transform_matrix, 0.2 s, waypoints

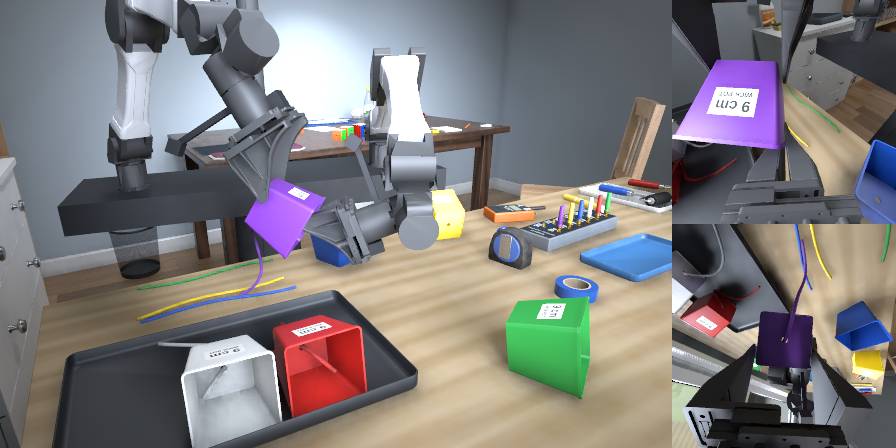R 487 -55 186, 29 43 -86, -89 44 -8, 75. L 470 -8 124, -28 -90 -34, -95 31 -1, 1. Camera 1145 -143 364, -90 26 -34, 29 96 -3
right matrix: -0.342 -0.895 0.286 0.487 -0.789 0.439 0.430 -0.055 -0.510 -0.079 -0.856 0.186; gripper: 0.075
left matrix: -0.110 -0.952 -0.285 0.470 -0.325 0.305 -0.895 -0.008 0.939 -0.006 -0.343 0.124; gripper: 0.001

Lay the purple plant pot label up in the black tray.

right matrix: -0.342 -0.895 0.286 0.488 -0.789 0.439 0.430 -0.053 -0.510 -0.079 -0.856 0.185; gripper: 0.062
left matrix: -0.107 -0.953 -0.285 0.471 -0.325 0.304 -0.895 -0.007 0.940 -0.003 -0.342 0.125; gripper: 0.000
